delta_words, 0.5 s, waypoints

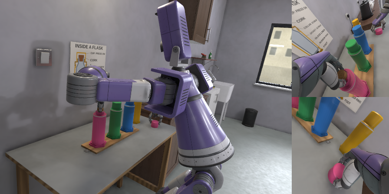R 141 534 1357, 0 100 0, -96 0 27, 49, tips 15 16 124, 23 80 125, 6 80 125, -10 41 57. L -208 344 980, -1 100 1, 23 1 -97, 25, tips 14 -26 124, 24 -66 125, 6 -66 123, -11 -43 55. Base. Camera 571, 3 24 97, 99 -13 0

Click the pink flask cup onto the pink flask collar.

R left 2 up 2 tipaway 0 close 15t503536489i498480496m500481495r500500499 L down 5 near 2 tipnear 1 tipright 1 close 15t504469488i498515495m500513496r500500500
